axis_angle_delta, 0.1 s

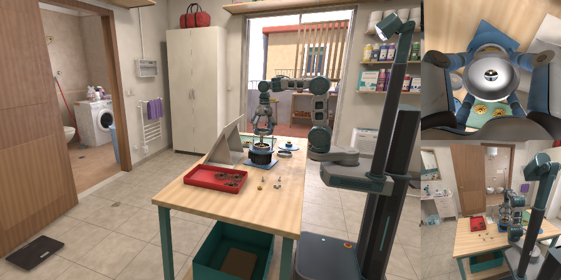R 520 35 220, 0 0 -100, 89 -45 0, 95, tips 0 -56 157, 58 0 157, 0 58 157, -57 0 157. Base. Camera 291 1434 585, 36 -88 -29, -93 -38 -1

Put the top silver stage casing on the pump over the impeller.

position: -0.1 0.0 -2.9; gripper: 8.0; thumb: 0.0 2.3 -0.4; index: -3.6 0.0 -0.9; middle: 0.0 -3.6 -0.9; ring: 3.6 0.0 -0.9
base: 0.0 0.0 0.0
